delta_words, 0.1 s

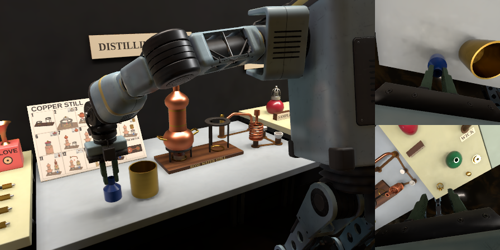R 609 130 1299, 0 100 0, 99 0 13, 50. L -243 406 746, 1 100 1, 89 -1 46, 20. Base. Camera 1257, -1 31 95, 100 4 0

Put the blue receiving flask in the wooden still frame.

R down 1 L right 15 up 47 away 12 tipaway 0 close 19 B500500500
